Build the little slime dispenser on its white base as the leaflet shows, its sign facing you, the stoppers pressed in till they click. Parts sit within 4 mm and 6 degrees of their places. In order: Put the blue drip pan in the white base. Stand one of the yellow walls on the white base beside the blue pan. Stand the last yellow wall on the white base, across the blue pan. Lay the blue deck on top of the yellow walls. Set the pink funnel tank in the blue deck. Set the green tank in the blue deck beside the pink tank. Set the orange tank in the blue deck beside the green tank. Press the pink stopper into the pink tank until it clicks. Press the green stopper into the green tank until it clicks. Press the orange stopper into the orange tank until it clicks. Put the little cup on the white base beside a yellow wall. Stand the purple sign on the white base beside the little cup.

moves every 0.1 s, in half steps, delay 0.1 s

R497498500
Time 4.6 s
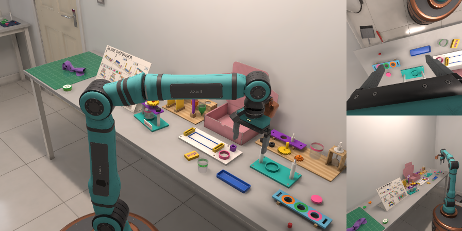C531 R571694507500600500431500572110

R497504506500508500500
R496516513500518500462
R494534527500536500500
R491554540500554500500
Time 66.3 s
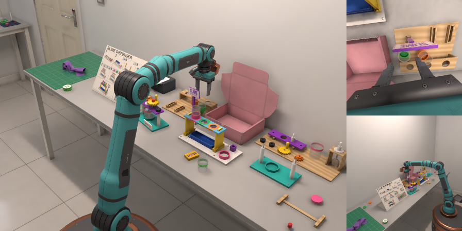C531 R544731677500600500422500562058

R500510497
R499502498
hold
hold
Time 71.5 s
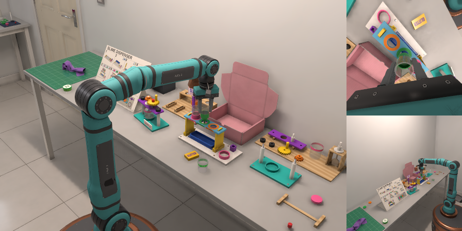C531 R541721614500600500403500475041

R498498500
R499502498
R499506496
R501510494
R501512496
R499512498
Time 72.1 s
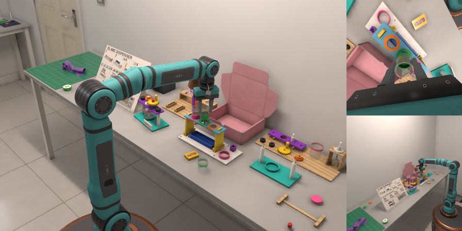C531 R541723613500600500403500475041

R498512500
R498512500
R498512500
R498514500
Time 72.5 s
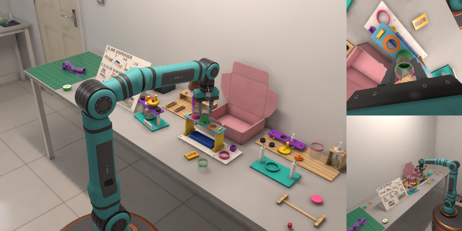C531 R541725613500600500403500475041

R499514498
R499512498
R499512498
R498510500
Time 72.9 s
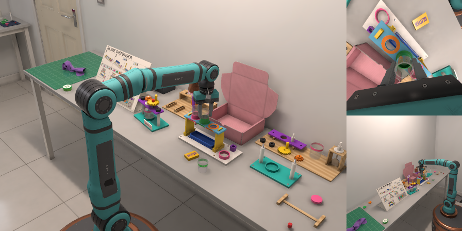C531 R541727613500600500403500475041

hold
hold
hold
R499500498502500500513
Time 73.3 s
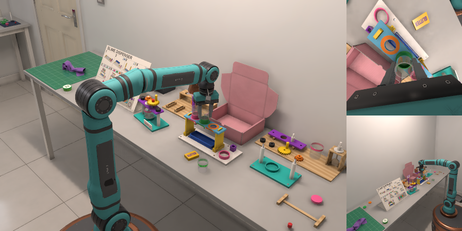C531 R541729613500600500403500475041

hold
hold
hold
hold
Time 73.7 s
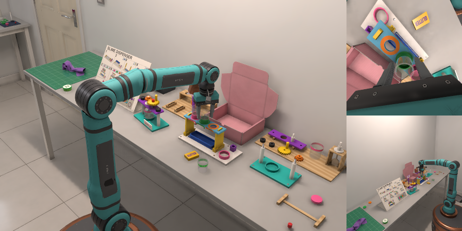C531 R541729613500600501403500475054

R500496500
R500490500
R498472500
R498448500
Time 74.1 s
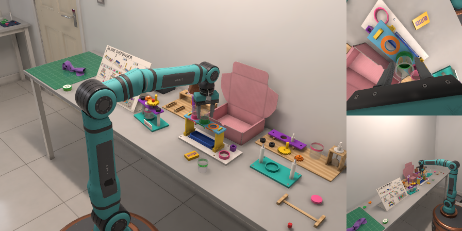C531 R541728613500600501403500475054

R498424501500498500500
R498406510500494500500
R496394530498484499500
R492396560498468499500
